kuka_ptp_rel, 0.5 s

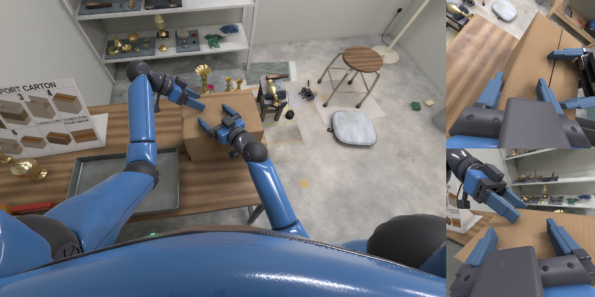R joints -23 -6 116 24 -33 -22, 539 35 225, 79 58 -20, 59 -81 -1, 94. L joints 5 29 86 51 -106 -49, 607 91 217, 7 -74 -67, -90 -33 27, 63. Torso joints 729. Base. Head 0 62. Camera 92 0 806, 47 0 -88, 0 -100 0

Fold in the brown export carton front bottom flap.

R: PTP_REL {A1 -0.12, A2 -0.12, A3 0.27, A4 -0.43, A5 -0.20, A6 0.34}
L: PTP_REL {A1 2.97, A2 2.47, A3 1.99, A4 1.79, A5 -4.81, A6 1.75}
L: GRIP(62.0)
